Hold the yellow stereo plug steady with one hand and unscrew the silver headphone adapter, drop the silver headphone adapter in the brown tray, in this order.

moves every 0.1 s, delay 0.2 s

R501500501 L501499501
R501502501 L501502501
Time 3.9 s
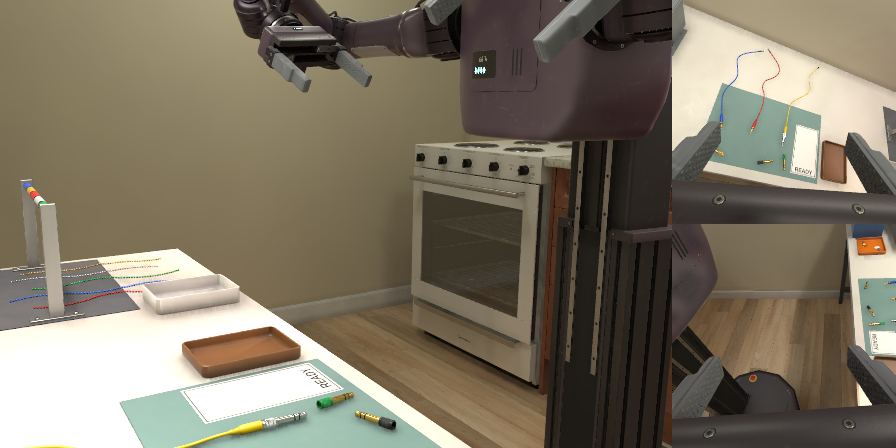C510 R502494494560553440426507433110e499471603 L529487382429566475445470578110e651459396

R501508501e499509499 L501508501e499509499
R501516501e499518499 L501516501e498518498
R501522501e499523499 L501522500e499522499
R501526500e500523499 L501525500e500521500
R501524500e500521499 L501523501e500520500
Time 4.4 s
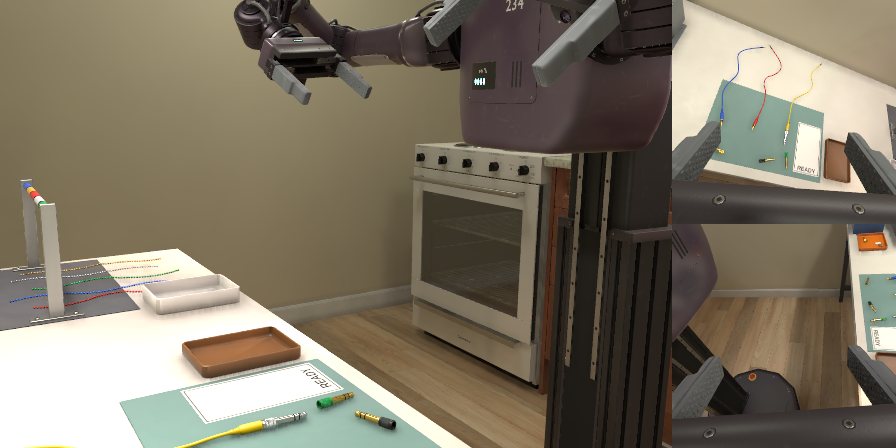C510 R502500494560553440426507433110e499476603 L529493382429566475445470578110e651463396

R501521501e500521500 L501521501e499520499
R501520501e499522499 L501521501e499522499
R501517501e499521499 L501517501e498523497
R501509501e499515499 L501509501e497517496
hold
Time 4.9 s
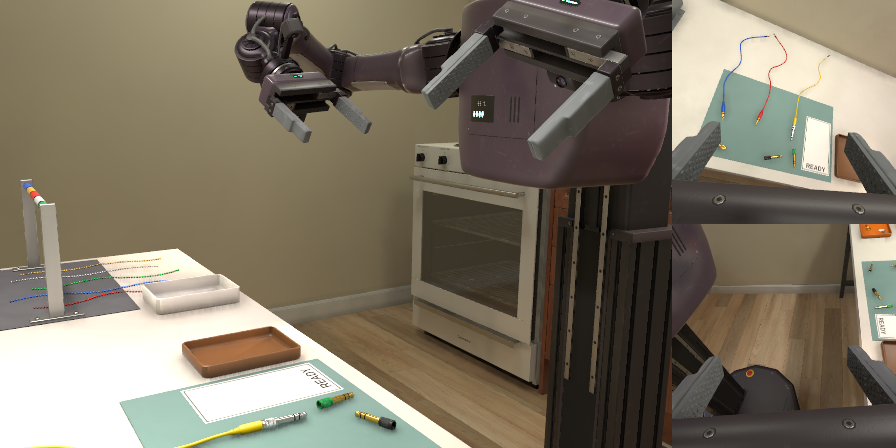C510 R502514494560553440426507433110e499490603 L529506382429566475445470578110e651477397

hold
hold
hold
hold
R500503490500503500460 L496504501501500498460
R499507479500507501460 L490509501501499496460
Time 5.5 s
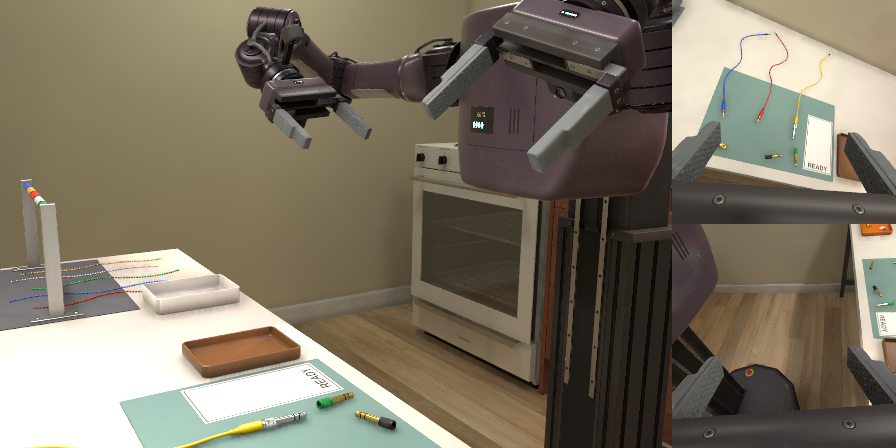C510 R502514494560553440426507433110e499491603 L529507382429566475445470578110e650479396

R496512468501511501460 L483515500502498494460
R495514459501515501500 L478519500503498492500
R495516454500517501460 L475521499503498491460
R495516455500517501460 L476521500503498492460
R496511468500513501460 L484516502503498494463
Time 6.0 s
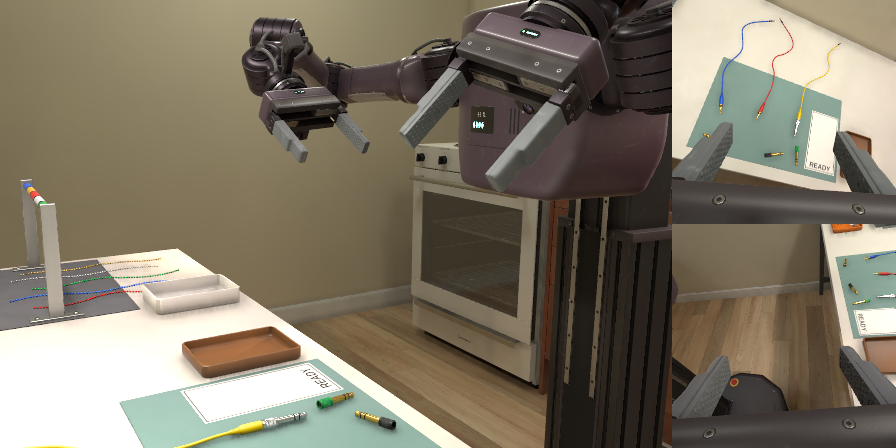C510 R500519481549555432417507445089e495495598 L522513382436573476441473576082e636480384

R499505482500508501470e495504493 L492508502501499496500e475507491
R500503489500505501500e495503492 L495504503500499498500e484501496
R500504490500504501500e494503492 L495503503500499498500e486499497
R499505489500505500500e494505491 L494505501e488495498
R498503488500505500500e495504491 L493504500501499498500e489492498
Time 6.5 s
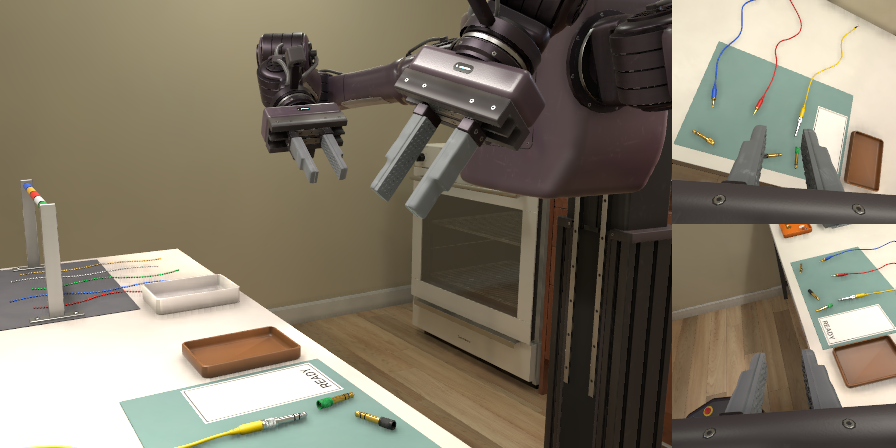C510 R499525464534556424407506463030e490499591 L513521382444580478436476573030e617487374

R498504489500505500500 L494505500501499497500e489493498
R499505486500506501500 L493507501501500496500
R497510472501510501500 L485513501502499494500
R495515458501515501500 L478520502503498492500e463491496
R493518452501517501500 L473523501503498491500e458484499
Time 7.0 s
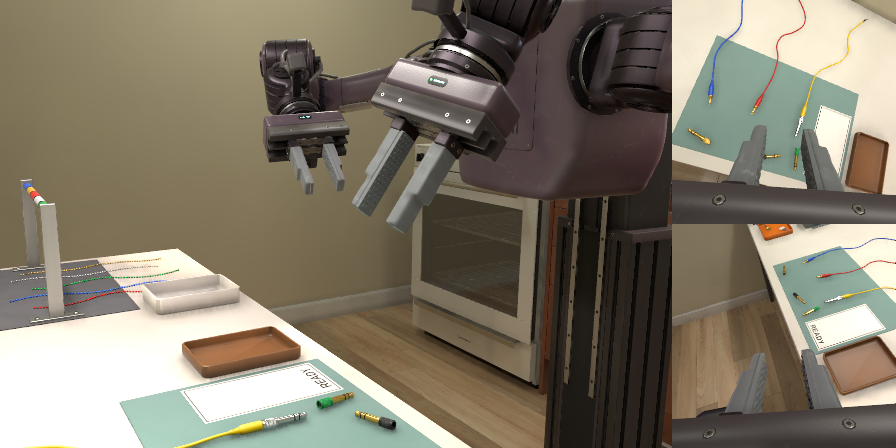C510 R497528457526556421404506473030e487501586 L509524382449583479434478572030e610484373

R493517453501518501500 L473521501503497491500e457482502
R495516455501518502500 L475520502504497491500e458482505
R495516455500518502500 L476520503504498491500e458483508
R495517454500518501500 L476521503503498491500e458483511
R494517455501518501500 L476522502503498491500e456484515
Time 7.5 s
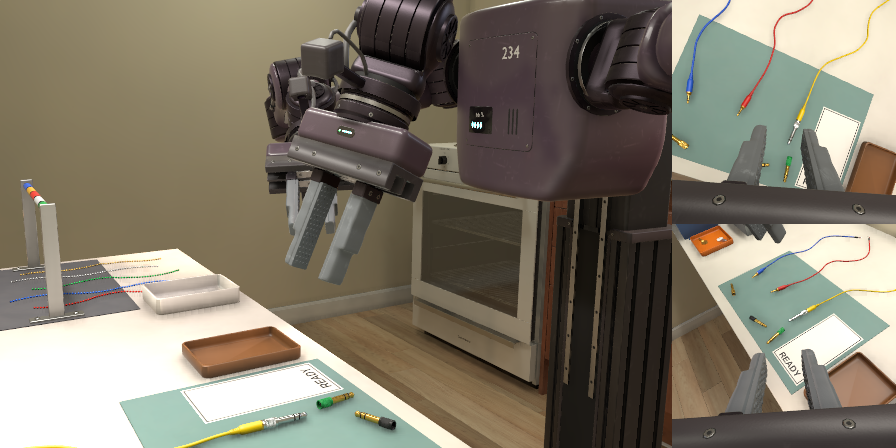C510 R494537431500558419400505503030e481508561 L495537382466592483428486568030e588476373

R494517455501518502500 L476522502503498491500e454485519
R494516456501518502500 L480523502503498491500e456490521
R494517458501518501500 L488524502503498491500e463500518
R493517461500518501500 L495523502503498493500e472508513
R492516469500516502500 L499517502502498495500
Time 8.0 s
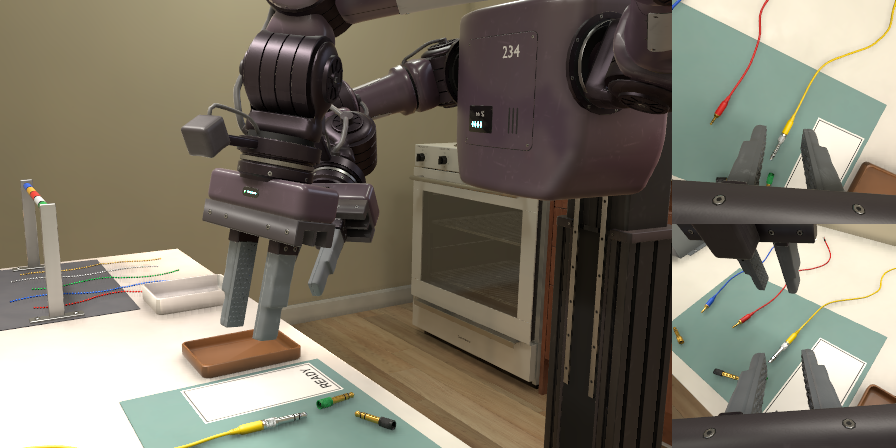C510 R490548403469560426408502539030e486513525 L481551382486598489423496564030e561469383

R492515478500513501500 L501511502501499497500
R493510486500509501500 L501504503
R495506492500506501500
R497502497500503500500
R499500500500501500500
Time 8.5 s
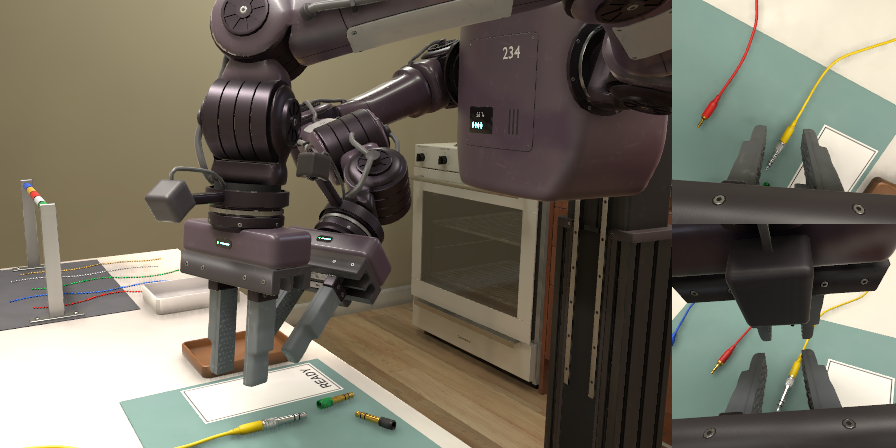C510 R486556389452560436420500560030e494514511 L480559383493599492421500562030e556471385

hold
hold
R501499502
hold
hold
L501498502
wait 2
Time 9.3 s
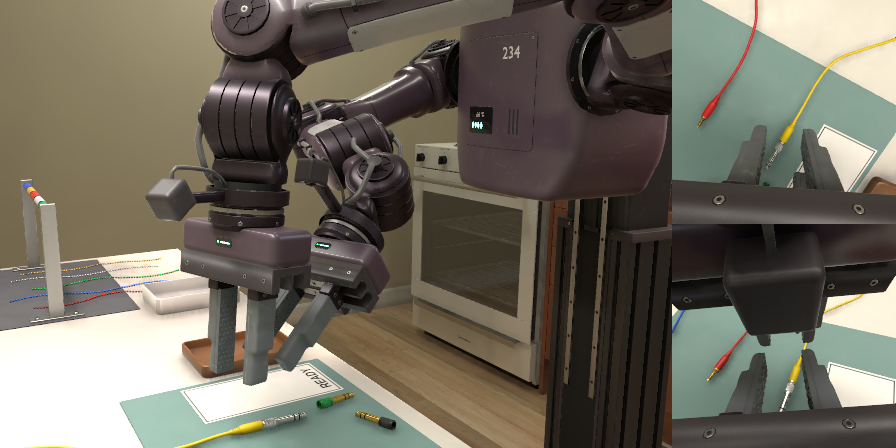C510 R485557388450560437421500562030e495514509 L480558383493599492421500562030e557471385

R500500501500500500470 L501500502500500500469
R500504502 L501504502
R501508502 L501509502
R501513503 L501513503500500499500
R501515503 L500516504
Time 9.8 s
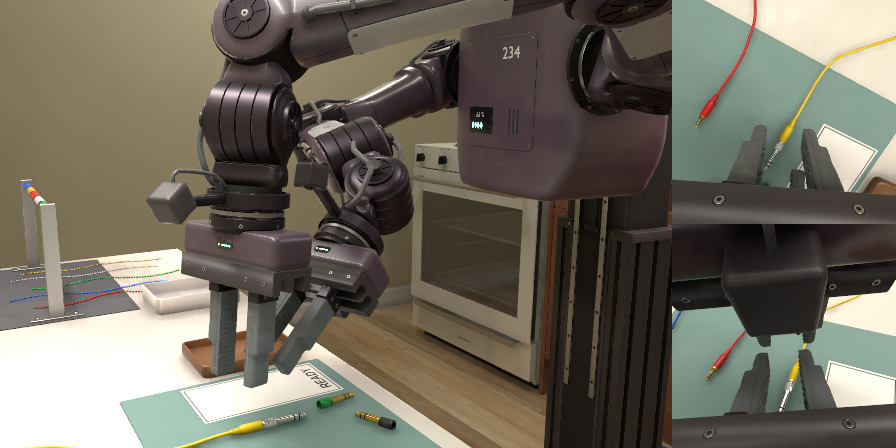C510 R485558388450560437421500562018e495514509 L480560383493599492421500562030e557471385

R500515503 L500516504
R500513503 L501514503
R501511503 L501510502
R501508502 L501507502
R501505501 L501505502
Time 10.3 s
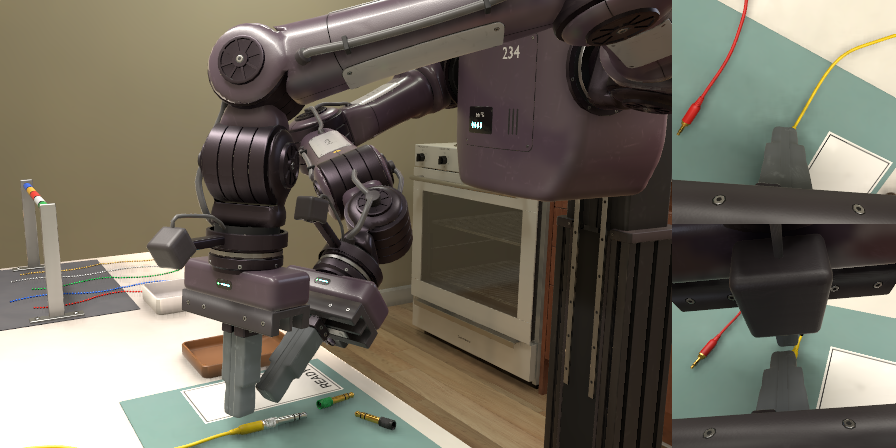C510 R485566389450560437421500562000e496516509 L480568384494599492421500562000e555475385

R501503501 L500504501
R501503501 L500503501
R500503502 L501503501
R500504502 L501503501
R501506503 L501504501
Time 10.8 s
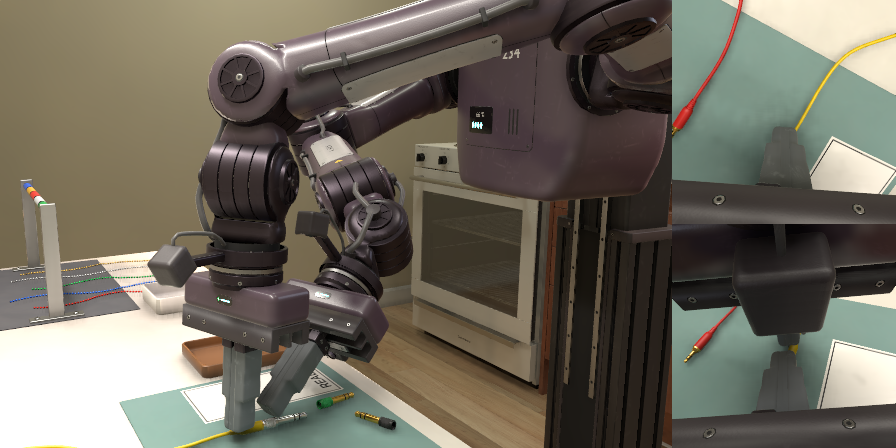C510 R485570389450560437421500562000e496517509 L480571384494599492421500562000e554477385

R501510503 L501506501
R500512503 L501508501
R499513502 L501509501
R498513502502500499500
hold
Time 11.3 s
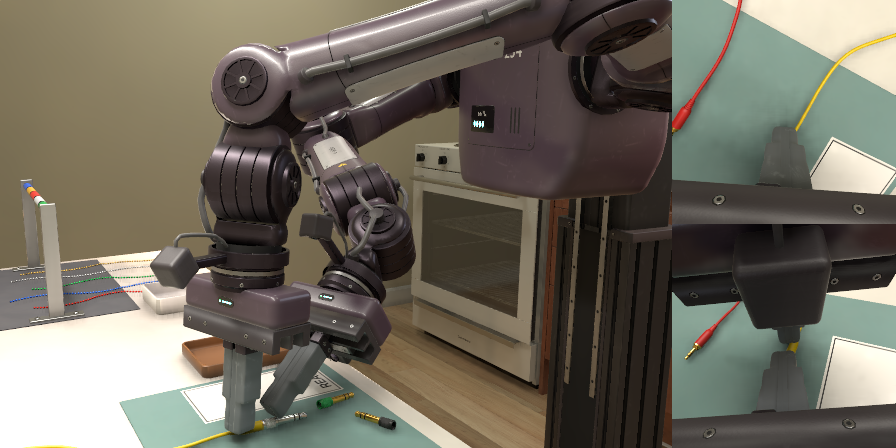C510 R486570390450558436422501562000e496517509 L479572384493599491421500562000e553478386

hold
hold
R500508502
R500504501
R499501500
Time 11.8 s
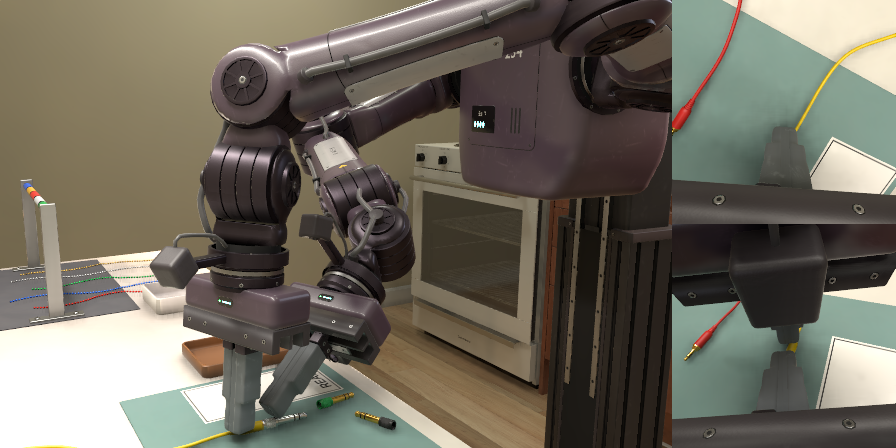C510 R486570390450558436422501562000e496517510 L479572384493599492421500562000e553478386

R498498499 L502509501
R497498499
R497499499
R497503500
R498507500
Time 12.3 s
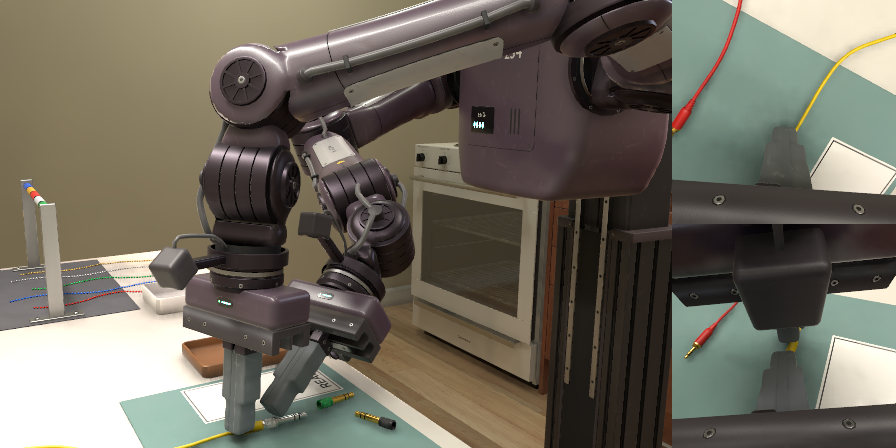C510 R486570390450560437422500562000e496517509 L480572384494599492421500562000e553478386

R499510501
R500512501
R500513501 L501509501
hold
hold
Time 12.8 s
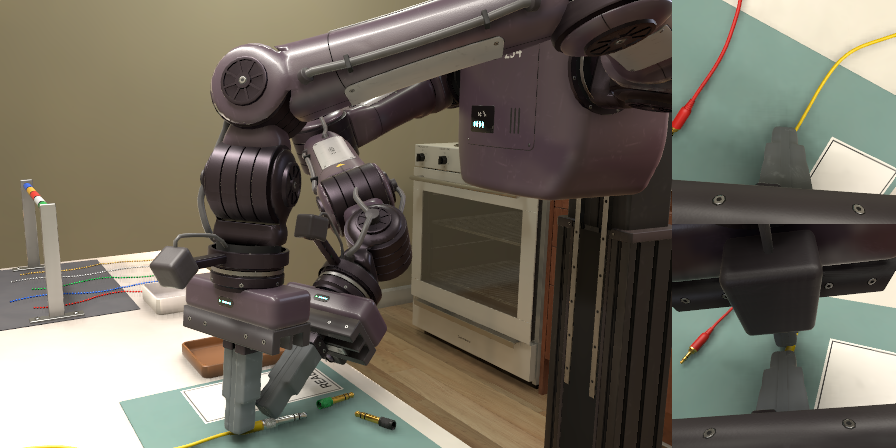C510 R485570389449558436422501563000e496517509 L479572384493599492421500562000e553478386

R501514501 L500513501
R501516501 L499516501
R501518500 L498520500
R502520500 L498523500
R503520498 L497524501
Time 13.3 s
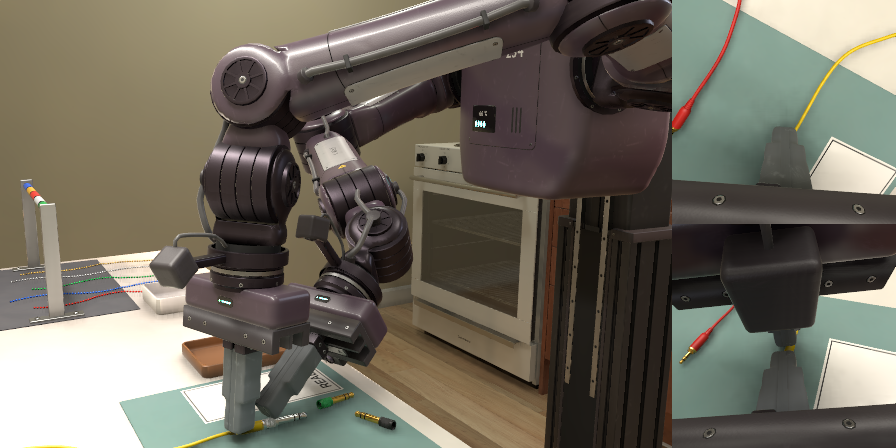C510 R485570389448557436422501563000e496517509 L479572384493599491421500562000e552478386

R504520496 L497524501
R505519493 L497524501
R506519492 L497524502
R507519491 L496524503
R507519490 L495524504
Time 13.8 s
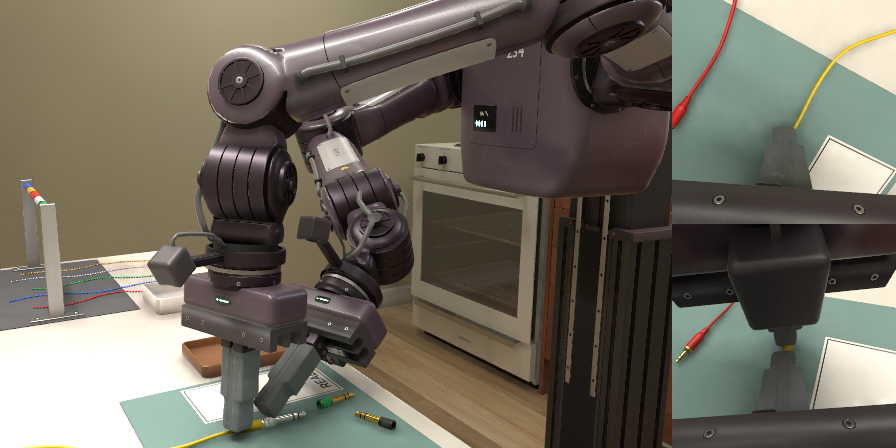C510 R484570390447556437423500564000e497517509 L479572385494599491421501562000e551479387

R508519489
hold
hold
R509520488 L495524506
R509521487 L494523508
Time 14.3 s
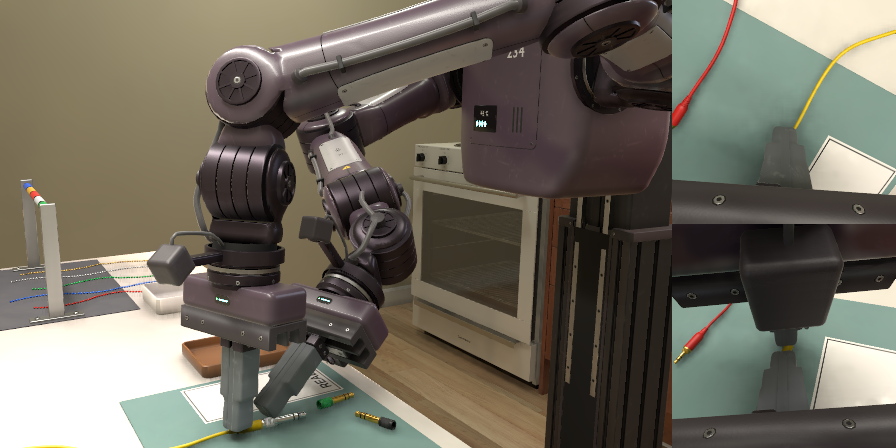C510 R484570390446557438424499565000e498517508 L479572385495599490421502561000e551479388

R510522487 L494523509
R509522487
hold
hold
R510521486 L495524508
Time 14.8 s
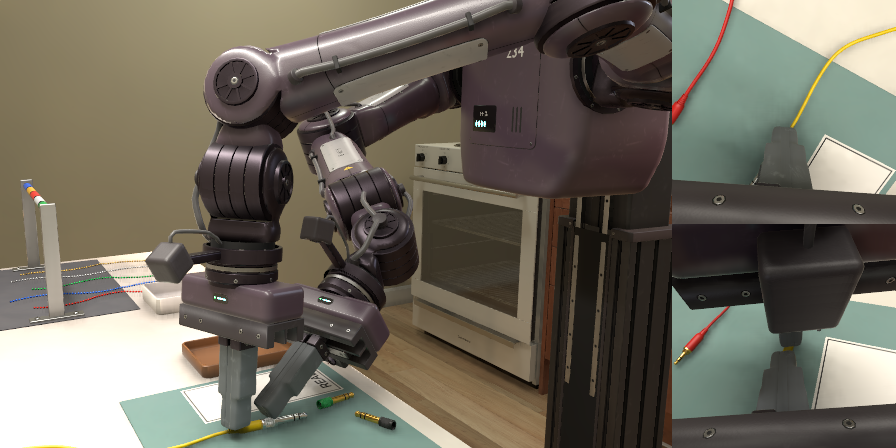C510 R484570390445557438424498565000e498517507 L478572386495599489421503561000e550479388

R511521486 L495524509
hold
hold
R512520485 L494524511
R513520485 L494524512
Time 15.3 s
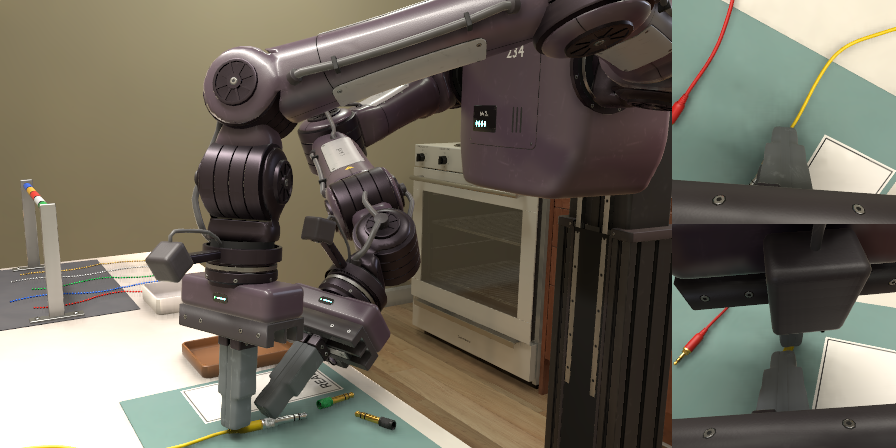C510 R484570390445557439425498566000e498517507 L478572386495599488421503561000e550479388

hold
hold
L494524511
hold
hold
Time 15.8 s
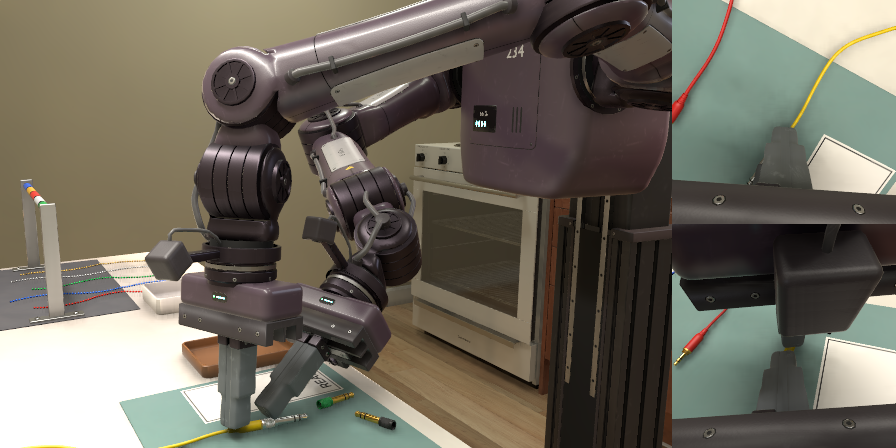C510 R485570390444557439425497566000e499517506 L478572386495599487421504561000e549479389

R513520485 L494524511
R514520485 L494524512
hold
L495524508
hold
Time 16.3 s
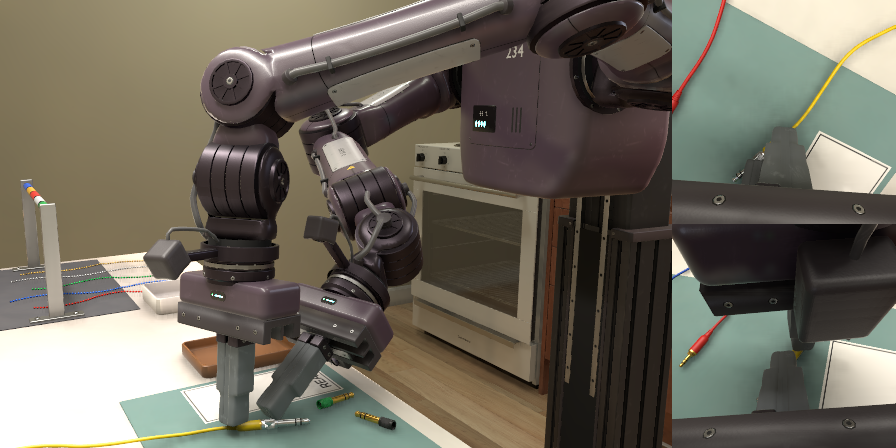C510 R485570388445556438424498565000e499517506 L478572388495599488421504561000e549479389

R502520496
R501520497
R501518498 L496522507
R501515499 L498518505
R501510500 L500513503
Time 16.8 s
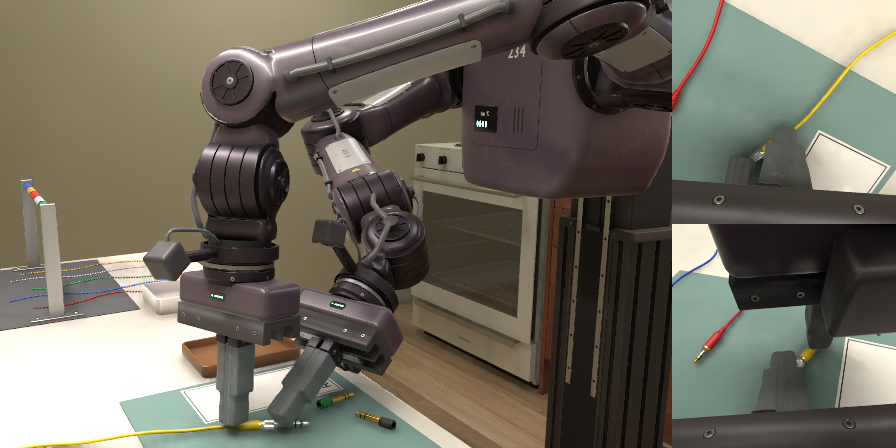C510 R488570387447556437423499564000e499517505 L478572388495599489421503562000e549479389

R501504501 L501505502
R502498500 L501498501e506495496
R501494501 L501494502
R503487504500500499519 L502491503501502501530
R507475508499499500500 L504492503500508500500
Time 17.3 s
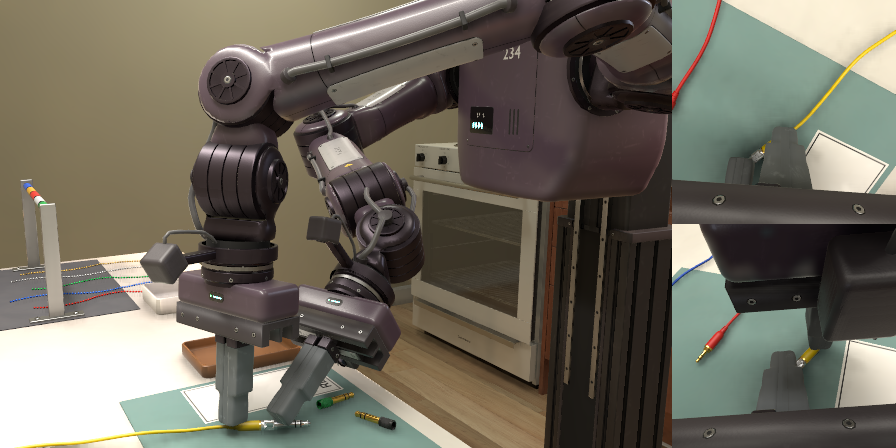C510 R488570386450559437422500562000e499517506 L477571388495600491422501562000e550477388

R507469514498496501500 L503494502500512500500
R500474522496491502500 L503497501501515500500
R494481528494488503500 L503498501501516499500
R491485530493486503500e473487547 L503497502501516499500
R491487530493486503500 L503496502501517499500
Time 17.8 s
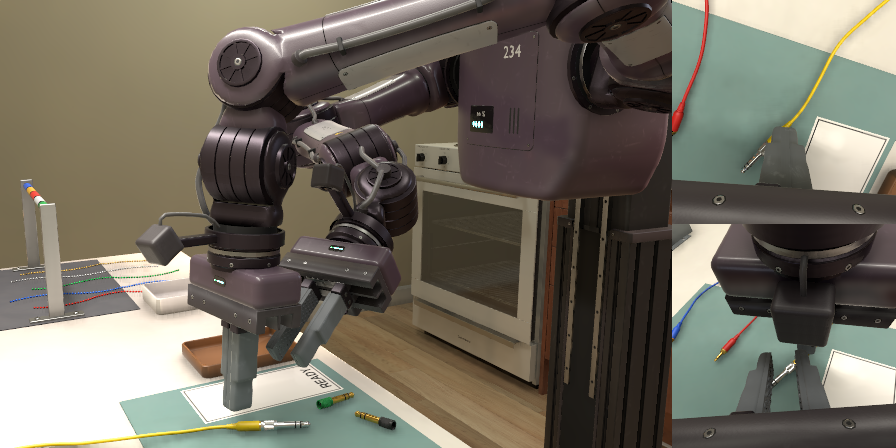C510 R489557393455555430416501555019e492514514 L479568388494600494436501576000e553475387

R492488531492486503500 L503497501500517499500
R493488529493486503500 L504497501500516499500
R494489527494488503500 L504497501501516499500
R495491522494490503500 L503497500501516499500
R496494516496493502500 L503497500500514499500
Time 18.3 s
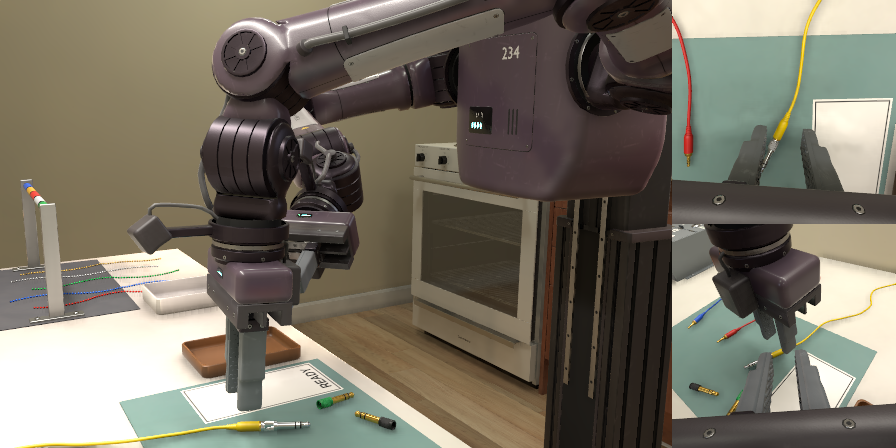C510 R484549409473543414405501531019e480506541 L480566388495600497463501593030e555472386

R498496510498496501500 L503498501500512500500
R500498504 L502499502501508500500
L502499501500505500500
hold
L501499501500500500500
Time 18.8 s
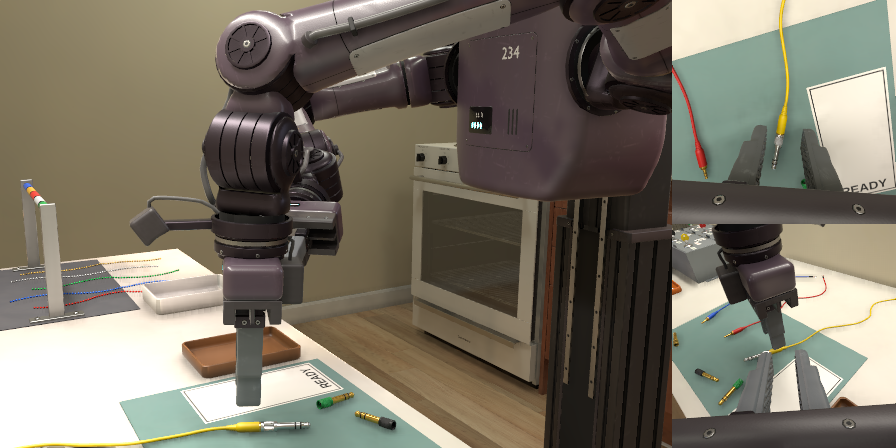C510 R483547415480538410402500522019e479504552 L481565388495600499484500599030e556471386

hold
hold
hold
hold
R501500502
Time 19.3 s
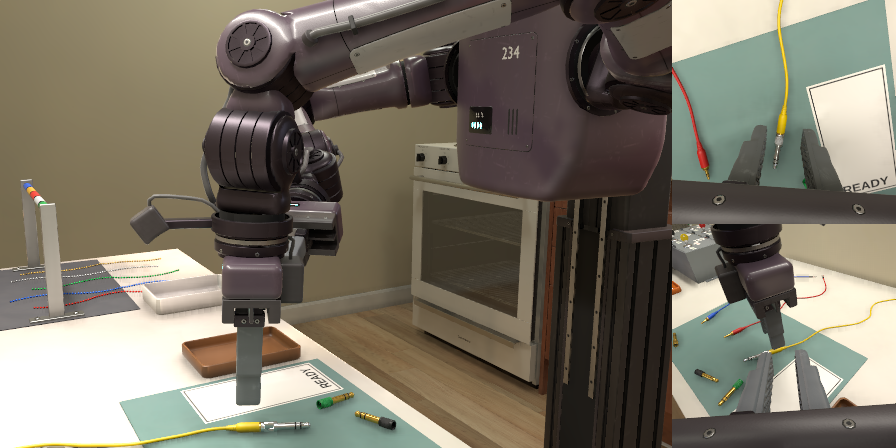C510 R483547415480538410402500522019e479504552 L481565388495600499485500599030e556471386

hold
hold
hold
hold
hold
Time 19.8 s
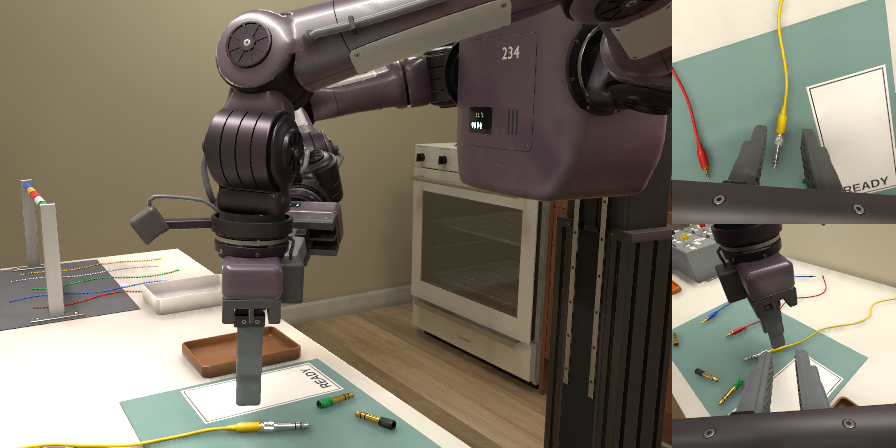C510 R483547415480538410402500522019e479504552 L481565388495600499485500599030e556471386

hold
hold
hold
hold
hold
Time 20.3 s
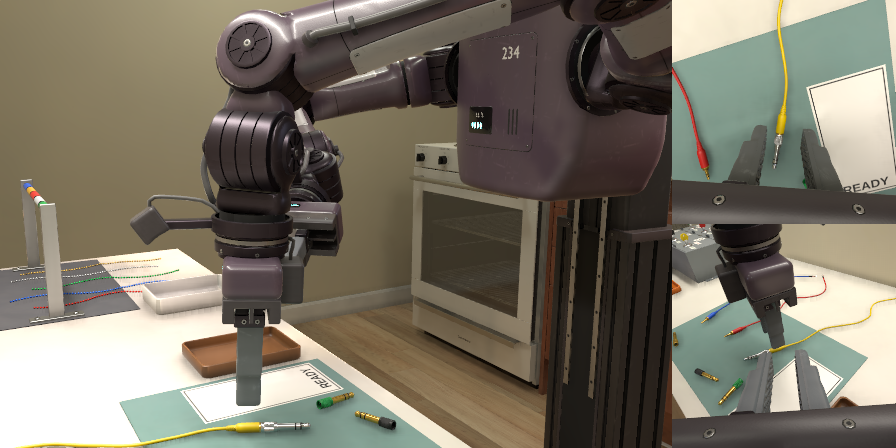C510 R483547415480538410402500522019e479504552 L481565388495600499485500599030e556471386

hold
hold
hold
hold
hold
